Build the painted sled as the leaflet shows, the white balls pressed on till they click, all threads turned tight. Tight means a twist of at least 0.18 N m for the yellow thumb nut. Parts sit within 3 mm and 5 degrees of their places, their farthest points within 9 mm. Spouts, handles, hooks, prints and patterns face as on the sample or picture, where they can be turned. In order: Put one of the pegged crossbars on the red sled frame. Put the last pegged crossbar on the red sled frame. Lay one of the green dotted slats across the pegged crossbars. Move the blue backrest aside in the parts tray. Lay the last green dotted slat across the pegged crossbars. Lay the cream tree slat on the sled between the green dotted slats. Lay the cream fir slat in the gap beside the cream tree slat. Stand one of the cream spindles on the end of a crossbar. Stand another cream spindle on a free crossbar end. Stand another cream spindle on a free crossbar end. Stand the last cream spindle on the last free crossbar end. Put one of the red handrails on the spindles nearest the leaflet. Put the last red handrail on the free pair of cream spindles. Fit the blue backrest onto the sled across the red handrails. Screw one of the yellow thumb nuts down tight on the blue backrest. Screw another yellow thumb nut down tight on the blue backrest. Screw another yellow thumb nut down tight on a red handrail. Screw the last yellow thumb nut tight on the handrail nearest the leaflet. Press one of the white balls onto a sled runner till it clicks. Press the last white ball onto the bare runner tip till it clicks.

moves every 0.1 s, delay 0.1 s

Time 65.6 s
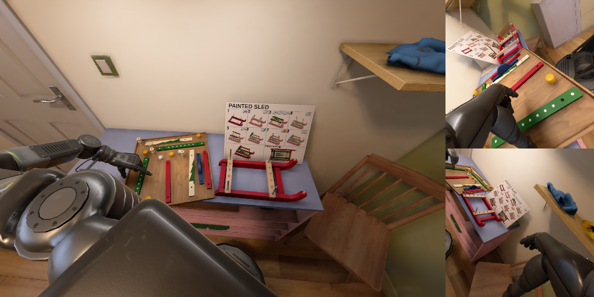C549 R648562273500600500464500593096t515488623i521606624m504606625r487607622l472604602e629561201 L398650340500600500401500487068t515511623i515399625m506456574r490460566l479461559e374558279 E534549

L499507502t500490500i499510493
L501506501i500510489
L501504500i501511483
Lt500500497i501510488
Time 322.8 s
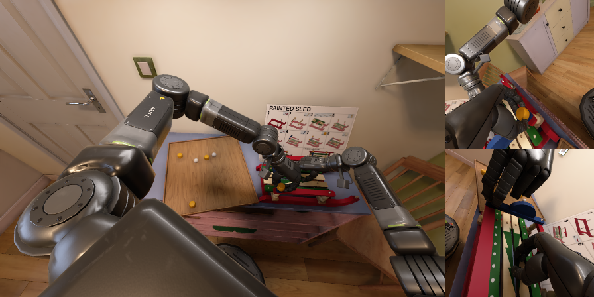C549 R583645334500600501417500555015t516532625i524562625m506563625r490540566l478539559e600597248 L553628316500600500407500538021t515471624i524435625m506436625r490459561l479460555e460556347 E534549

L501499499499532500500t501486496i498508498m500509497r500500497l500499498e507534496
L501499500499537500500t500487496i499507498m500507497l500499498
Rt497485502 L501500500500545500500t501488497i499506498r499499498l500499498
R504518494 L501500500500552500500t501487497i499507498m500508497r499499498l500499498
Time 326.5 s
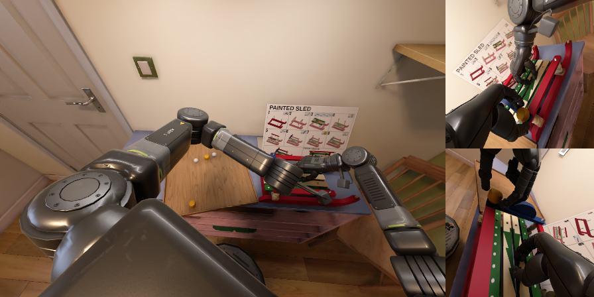C549 R583645335500600501416500555016t515532624i523563625m506563625r490540566l478539559e600597248 L553627315501600499447500415033t515477624i523430625m506430626r490459565l479460559e475578341 E534549

Ri501499500m501499500 L501501501500499501500
hold
hold
L501500501500502501500t500497500i500503500m500504500
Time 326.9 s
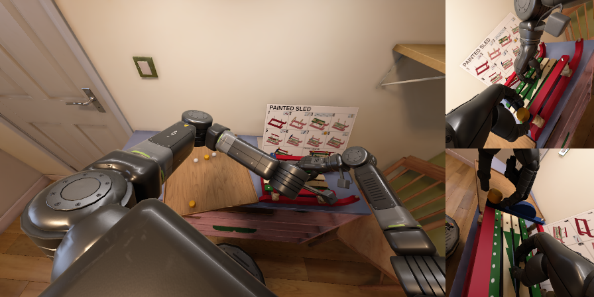C549 R584645334500600501416500555015t515532624i524562625m507562625r490540566l478539559e600597247 L553628315501600500452500412033t515477624i523430625m506430626r490460566l478461560e477579340 E534549

Ri500500501 L501500501500505501500t500495500i500504500m500506500
Ri499501501 L501500501500510500500i500504500e492493504
Rt498486503m500501500 L501500500500518500500t500496500i500504500m501506500
Rt498486503 L501500500500535500500t499500500i500504500m501501499
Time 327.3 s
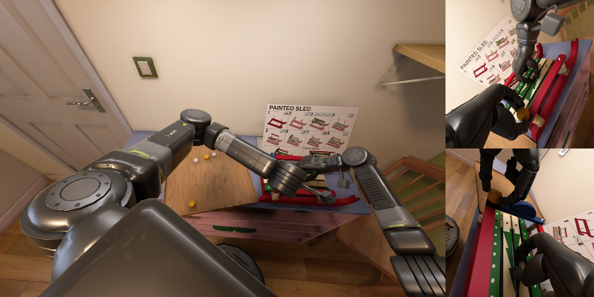C549 R583645335500600501416499555015t515532624i524561625m507562625r490540566l478539559e600597248 L553628315500600500446500416025t516474624i523433625m506435626r490460566l478461560e475577341 E534549

L501501501499550500500t499499500i500501500m500502499e459479513
Ri500501500 L501501500499555500500t500491498i500503499m500505498r500500499l501500499
L501501500499555500500t501483495i499506498m499509497r500500497l501500497e473469509
L501500499499548500500t502480494i499510497m500511496
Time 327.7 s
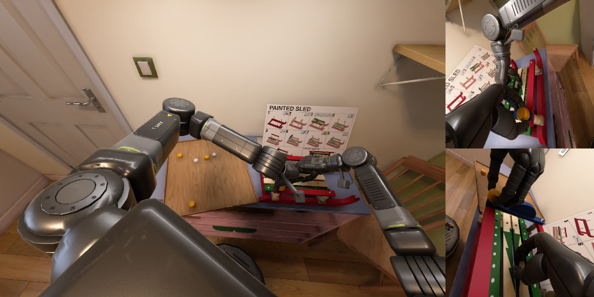C549 R584645334500600501416500555015t515532625i523562626m507563625r490540566l478539559e600597247 L553628316500600500407500463024t515473625i524434626m506435626r490460566l479461560e462570345 E534549

L501500499499540500500r500500497
L501500499499535500500i499511497m500512496r500500497l501499497
Rt497485502 L501500500499534500500
Ri501499500 L501500499500534500500r500500497
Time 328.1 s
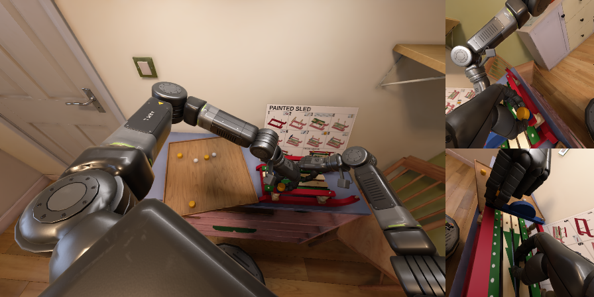C549 R584645334500600501417500555016t516532625i523563626m507563625r490540566l478539559e600597247 L553628316500600500403500523021t515471624i524434625m507435626r490460562l479461556e459560347 E534549

L501500499500534501500r500500497l500500498
Ri501499499 L501500499499534501500e513523496
L500500499499540501500t502481494r500499497l500500498
L500500499500548501500
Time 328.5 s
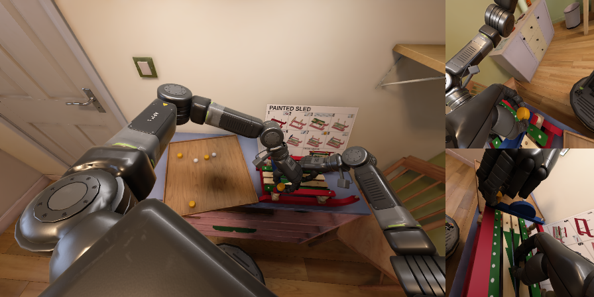C549 R583645334500600501417500555015t516532624i524562626m507563625r490540566l478539559e600597247 L553628316500600501424500566021t515471624i524435625m506436626r490460559l479460553e463563346 E534549

Ri499501500 L500500499500555501500
Rt496484502 L500500500500558501500t503481494r499499499l500499499e551503486
L499500500500560501500
L499500500500559501500e551493480
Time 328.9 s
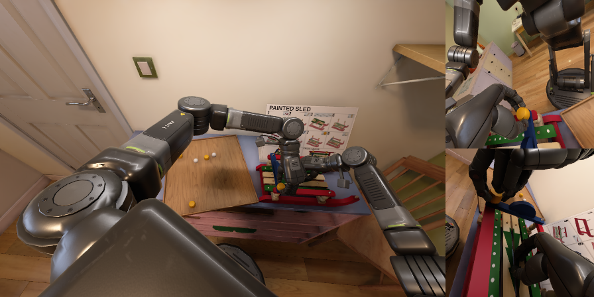C549 R583645334500600501417500555015t516533624i524562625m507563625r490540566l478539559e600597247 L553628315501600500488500599021t515471624i524435625m506436626r490459557l479460552e479569342 E534549

L499499501500544501500r500498499l500499499
Rt496483502 L499499501500522501500
hold
Rt496482502
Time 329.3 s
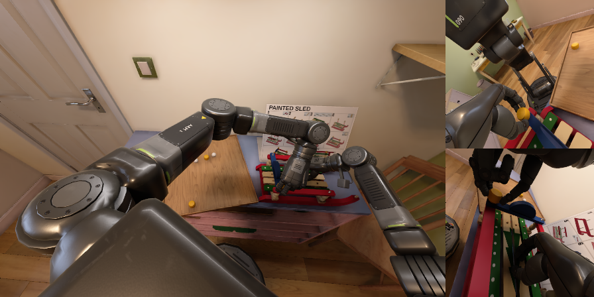C549 R583645335500600501416500555014t516533624i523562625m507563625r490540566l478539559e599597248 L553628315500600499548501588021t516472624i524436625m506437626r490457556l478458551e493567336 E534549

hold
L500500501500500500500
Rm499500500
hold
